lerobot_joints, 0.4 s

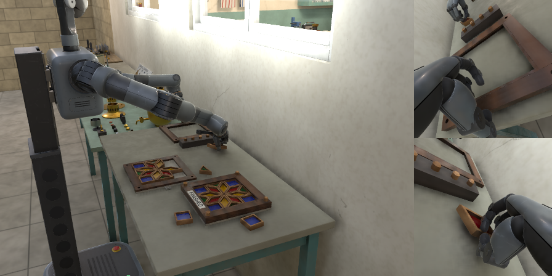R joints 55 54 -77 84 100 -19 -31, 644 -139 839, 13 17 -98, 58 79 21, 0, tips 17 40 107, 25 58 108, 6 44 72, -13 40 63. L joints 43 41 -30 55 92 -77 -80, 629 294 847, 1 -2 -100, -14 99 -2, 28, tips 17 -16 108, 27 -77 109, 6 -44 75, -13 -40 67. Torso joints 711. Base. Camera -137 -1606 1547, 41 84 -37, 90 -44 -2
{"right_j1.pos": 54.5, "right_j2.pos": 53.9, "right_j3.pos": -76.6, "right_j4.pos": 84.0, "right_j5.pos": 100.1, "right_j6.pos": -19.4, "right_j7.pos": -30.7, "right_grip.pos": 0, "right_thumb_x.pos": 17.5, "right_thumb_y.pos": 40.5, "right_thumb_z.pos": 106.9, "right_index_x.pos": 24.9, "right_index_y.pos": 57.6, "right_index_z.pos": 108.0, "right_middle_x.pos": 5.6, "right_middle_y.pos": 44.2, "right_middle_z.pos": 71.5, "right_ring_x.pos": -13.2, "right_ring_y.pos": 40.3, "right_ring_z.pos": 63.3, "left_j1.pos": 42.6, "left_j2.pos": 41.4, "left_j3.pos": -30.1, "left_j4.pos": 55.2, "left_j5.pos": 91.8, "left_j6.pos": -77.3, "left_j7.pos": -80.5, "left_grip.pos": 29, "left_thumb_x.pos": 16.9, "left_thumb_y.pos": -16.0, "left_thumb_z.pos": 107.9, "left_index_x.pos": 26.7, "left_index_y.pos": -76.7, "left_index_z.pos": 108.7, "left_middle_x.pos": 5.6, "left_middle_y.pos": -43.7, "left_middle_z.pos": 74.6, "left_ring_x.pos": -13.1, "left_ring_y.pos": -40.2, "left_ring_z.pos": 66.7, "t1.pos": 710.8, "forward.pos": 0.0, "left.pos": 0.0, "turn_left.pos": 0.0}

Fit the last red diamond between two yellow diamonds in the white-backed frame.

{"right_j1.pos": 51.9, "right_j2.pos": 65.5, "right_j3.pos": -69.1, "right_j4.pos": 97.4, "right_j5.pos": 113.0, "right_j6.pos": -33.6, "right_j7.pos": -51.0, "right_grip.pos": 0, "right_thumb_x.pos": 17.5, "right_thumb_y.pos": 42.5, "right_thumb_z.pos": 106.0, "right_index_x.pos": 24.9, "right_index_y.pos": 55.5, "right_index_z.pos": 107.1, "right_middle_x.pos": 5.6, "right_middle_y.pos": 44.3, "right_middle_z.pos": 66.4, "right_ring_x.pos": -13.2, "right_ring_y.pos": 40.3, "right_ring_z.pos": 59.3, "left_j1.pos": 42.8, "left_j2.pos": 41.3, "left_j3.pos": -30.1, "left_j4.pos": 54.9, "left_j5.pos": 91.8, "left_j6.pos": -77.3, "left_j7.pos": -80.6, "left_grip.pos": 29, "left_thumb_x.pos": 17.0, "left_thumb_y.pos": -15.8, "left_thumb_z.pos": 108.0, "left_index_x.pos": 26.3, "left_index_y.pos": -76.5, "left_index_z.pos": 108.7, "left_middle_x.pos": 5.6, "left_middle_y.pos": -43.7, "left_middle_z.pos": 74.7, "left_ring_x.pos": -13.3, "left_ring_y.pos": -40.1, "left_ring_z.pos": 66.2, "t1.pos": 710.9, "forward.pos": 0.0, "left.pos": 0.0, "turn_left.pos": 0.0}
